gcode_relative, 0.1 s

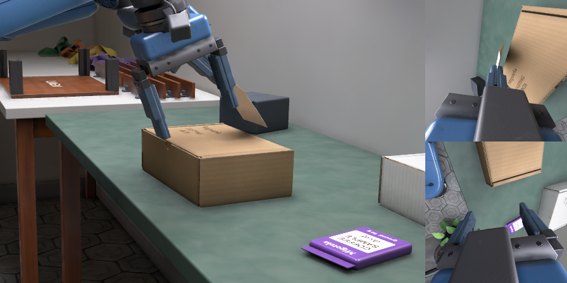R 456 -131 146, 33 8 -94, 91 21 34, 94. L 526 50 174, 74 23 -63, -61 -17 -78, 0. Base. Camera 286 -1024 300, 21 96 -21, 98 -21 2

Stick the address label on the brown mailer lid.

T2 G91 G1 X-4.0 Y-11.2 Z-0.2 A-0.3 B0.8 C-1.0 S0.0
